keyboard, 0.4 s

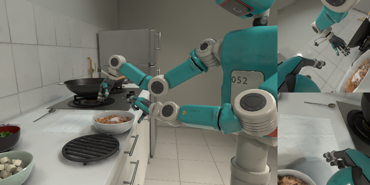R -156 183 814, -9 88 -47, -57 34 75, 63, tips 10 -8 81, 14 70 82, 3 69 82, -9 70 81, -19 68 68. L -18 196 650, -60 61 52, 42 79 -45, 63, tips 10 8 81, 15 -67 83, 4 -70 83, -7 -26 43, -14 -26 39. Camera 307, 0 20 98, 100 2 0

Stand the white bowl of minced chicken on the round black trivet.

L> r1 s1
